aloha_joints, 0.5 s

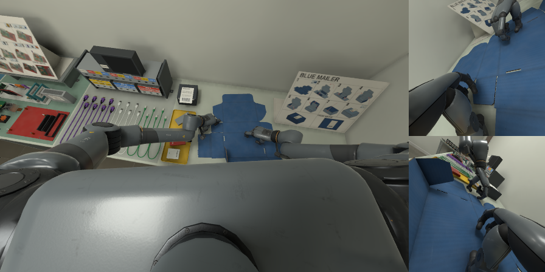R joints 16 73 -84 94 38 18 9, 368 -297 808, 10 16 -98, 61 77 18, 29, tips 17 15 108, 27 77 109, 6 44 75, -13 40 67. L joints 39 26 -93 73 2 -17 58, 462 -59 802, 5 -7 -100, -57 82 -9, 28, tips 18 -16 108, 27 -77 109, 6 -44 75, -13 -40 67. Torso joints 839. Base. Head -3 69. Camera 101 0 1568, 37 -2 -93, -5 -100 0
[0.687, 0.446, -1.627, 1.278, 0.030, -0.291, 1.016, 0.29, 0.018, -0.016, 0.108, 0.027, -0.077, 0.109, 0.006, -0.044, 0.075, -0.013, -0.040, 0.067, 0.286, 1.268, -1.458, 1.636, 0.664, 0.310, 0.152, 0.30, 0.017, 0.015, 0.108, 0.027, 0.077, 0.109, 0.006, 0.044, 0.075, -0.013, 0.040, 0.067, 0.839, 0.000, 0.000, 0.000, -0.051, 1.199]

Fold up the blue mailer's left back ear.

[0.699, 0.419, -1.635, 1.252, 0.048, -0.293, 1.014, 0.30, 0.018, -0.015, 0.108, 0.027, -0.077, 0.108, 0.006, -0.044, 0.074, -0.013, -0.040, 0.066, 0.294, 1.222, -1.486, 1.559, 0.662, 0.375, 0.155, 0.33, 0.014, 0.011, 0.111, 0.026, 0.077, 0.108, 0.006, 0.044, 0.074, -0.013, 0.040, 0.067, 0.838, 0.000, 0.000, 0.000, -0.052, 1.199]
